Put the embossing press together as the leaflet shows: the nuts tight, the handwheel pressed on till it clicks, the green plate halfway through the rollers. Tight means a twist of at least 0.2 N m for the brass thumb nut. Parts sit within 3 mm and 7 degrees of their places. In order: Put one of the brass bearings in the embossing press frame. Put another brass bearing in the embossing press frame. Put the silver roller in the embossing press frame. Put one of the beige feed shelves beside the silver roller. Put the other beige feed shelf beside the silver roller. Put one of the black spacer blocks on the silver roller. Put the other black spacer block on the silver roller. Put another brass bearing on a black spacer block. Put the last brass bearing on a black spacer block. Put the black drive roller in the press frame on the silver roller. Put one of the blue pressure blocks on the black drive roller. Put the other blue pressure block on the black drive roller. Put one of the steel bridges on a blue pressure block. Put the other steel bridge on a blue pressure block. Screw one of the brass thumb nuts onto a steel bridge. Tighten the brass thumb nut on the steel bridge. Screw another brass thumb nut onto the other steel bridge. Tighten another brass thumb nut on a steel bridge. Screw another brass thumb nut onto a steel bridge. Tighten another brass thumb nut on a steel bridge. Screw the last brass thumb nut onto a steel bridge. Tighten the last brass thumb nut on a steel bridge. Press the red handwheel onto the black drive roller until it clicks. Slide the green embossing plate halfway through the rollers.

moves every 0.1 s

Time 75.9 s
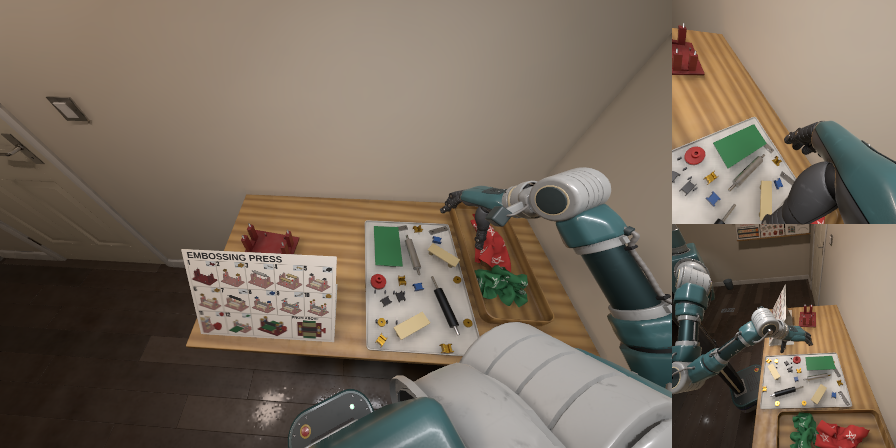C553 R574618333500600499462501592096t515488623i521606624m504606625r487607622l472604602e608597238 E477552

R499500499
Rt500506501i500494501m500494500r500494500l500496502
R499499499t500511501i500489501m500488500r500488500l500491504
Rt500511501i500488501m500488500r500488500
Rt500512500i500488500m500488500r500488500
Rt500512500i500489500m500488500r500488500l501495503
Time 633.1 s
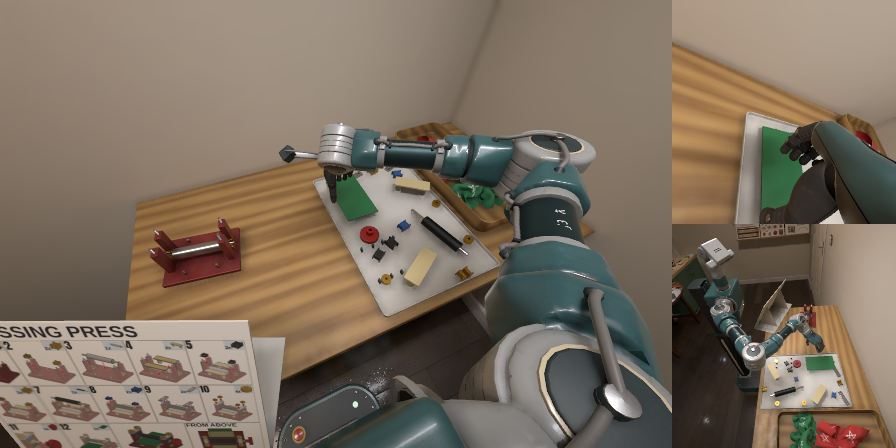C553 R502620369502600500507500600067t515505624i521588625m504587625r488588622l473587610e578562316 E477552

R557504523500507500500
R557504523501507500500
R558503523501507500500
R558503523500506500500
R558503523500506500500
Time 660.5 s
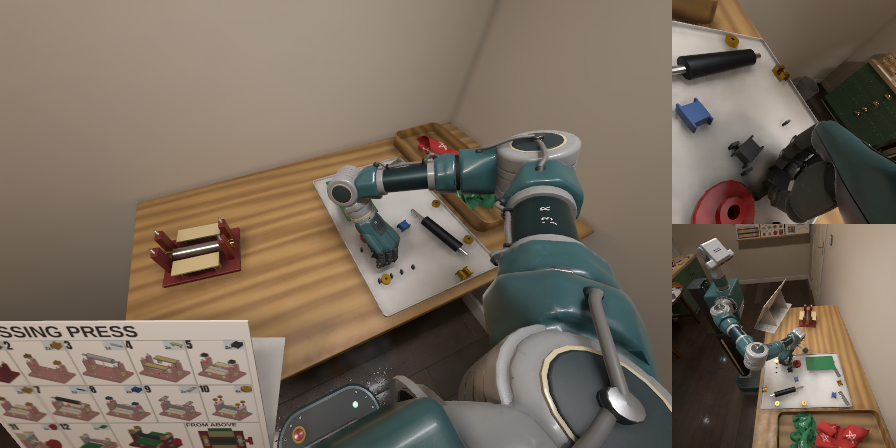C553 R530644331501600499580499440018t515529624i521562625m504562625r488561622l473567610e575563318 E477552

Rr500504500
Rr500504500l501507500
Rr500505500l501506500
hold
hold
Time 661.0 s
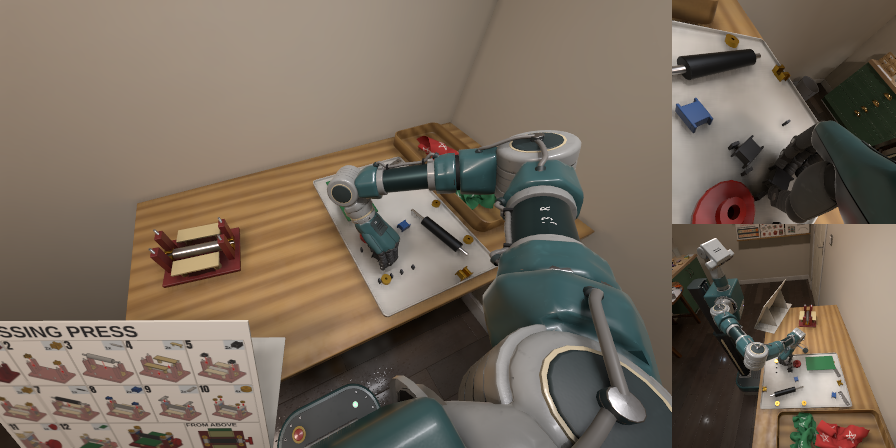C553 R530644331501600499580499440018t515529624i521562625m504562625r489568622l474578610e575563318 E477552

Rt501507498i500495499m500497499r500501500
Rt500500501i500499500m500499500r500498500l500499500
Rt500499500i500501500m500501500r500499500
Rt500499500i500502500m500502500r500501500l500501500
Rt500499499i500503500m500503500r500503500l500503500
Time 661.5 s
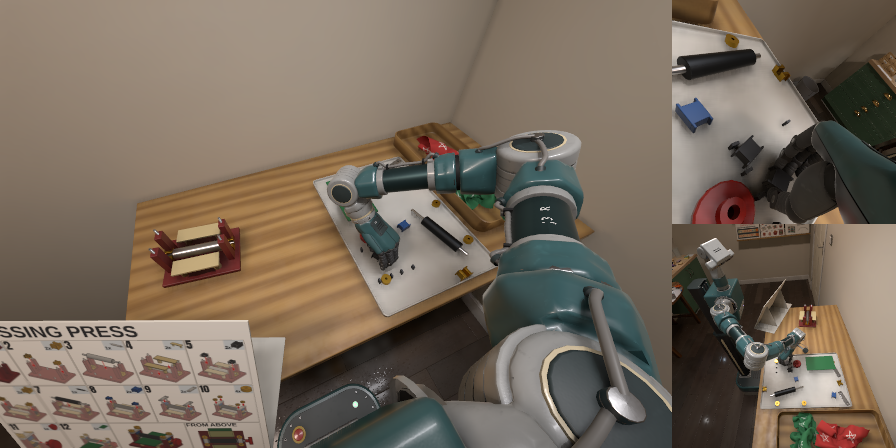C553 R530644331501600499580499440022t515527624i521564626m504564626r489568622l474578610e575563318 E477552

Rt500498500i500503500m500503500r500503500l500503500
Rt500492500i500509500m500510500r500508500l500507500
Rt500487501i500514500m500514500r499512500l499513497
Rt500490500r499509500
Rr499504500l499508497
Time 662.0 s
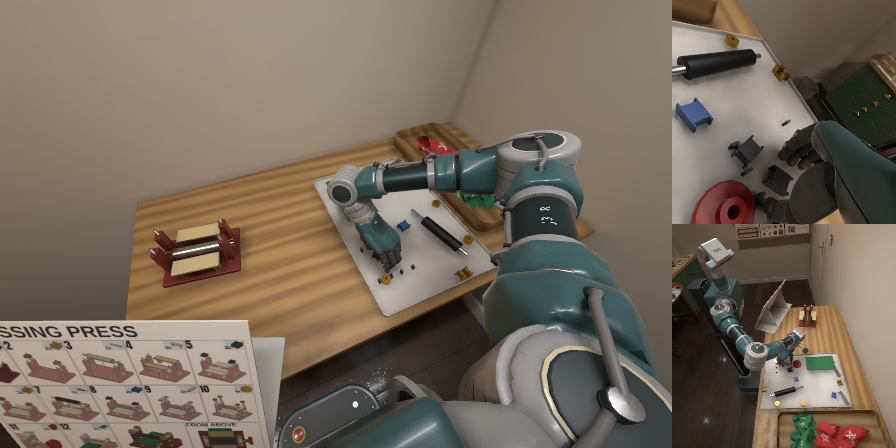C553 R530644331501600499580499440048t515515624i521578626m504578626r488580622l473592608e575563318 E477552

Rl500502500
Rl500499501
Rl500497501
hold
R499493499l500498501
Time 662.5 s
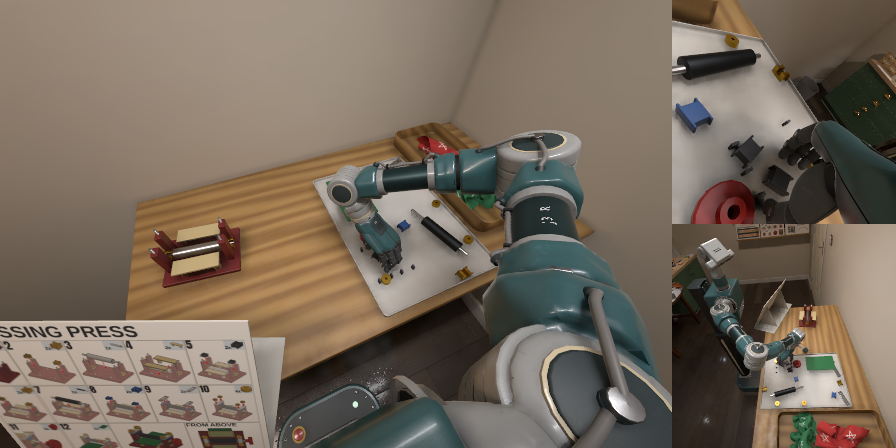C553 R530643331501600499580499440050t515514624i521579626m504579626r488580622l473588609e575563318 E477552

R499482498
R500473498l499499500
R500472498l500497500
R500480499l499498500
R499490499l500497500
